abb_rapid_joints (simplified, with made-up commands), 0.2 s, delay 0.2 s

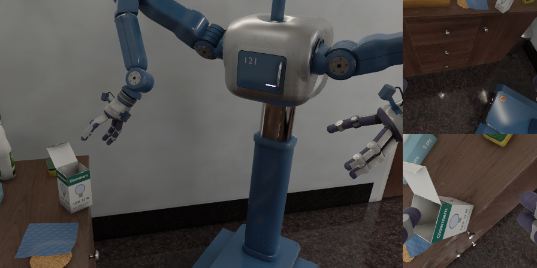R joints 145 47 133 44 55 91, 476 -421 179, 43 -43 -80, -90 -9 -43, 101, tips 0 -60 145, 12 58 147, -12 58 147. L joints 171 68 102 -16 -56 18, 520 316 368, 28 -74 -61, -88 -45 14, 126, tips 0 75 145, 12 -74 147, -12 -74 147. Torso joints 802. Camera 1254 378 677, -81 -43 -40, -49 87 4
T_ROB_R: MoveAbsJ [144.9,47.3,132.5,44.3,55.5,90.9], v10, fine, tool0;
T_ROB_R: g_MoveTo 101.1;
T_ROB_R: Set_thumb [0.0,-59.9,145.3];
T_ROB_R: Set_index [11.5,58.3,147.0];
T_ROB_R: Set_middle [-11.5,58.3,147.0];
T_ROB_L: MoveAbsJ [171.4,67.7,101.9,-16.1,-56.0,18.4], v10, fine, tool0;
T_ROB_L: g_MoveTo 126.1;
T_ROB_L: Set_thumb [0.0,75.1,145.5];
T_ROB_L: Set_index [11.5,-74.0,146.6];
T_ROB_L: Set_middle [-11.5,-74.0,146.6];
Set_torso [801.6];

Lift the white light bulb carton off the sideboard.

T_ROB_R: MoveAbsJ [130.7,42.7,132.1,16.9,60.4,84.5], v600, fine, tool0;
T_ROB_R: g_MoveTo 101.6;
T_ROB_R: Set_thumb [0.0,-60.5,145.0];
T_ROB_R: Set_index [11.5,58.8,146.9];
T_ROB_R: Set_middle [-11.5,58.8,146.9];
T_ROB_L: MoveAbsJ [171.3,67.6,102.0,-16.1,-56.0,18.4], v10, fine, tool0;
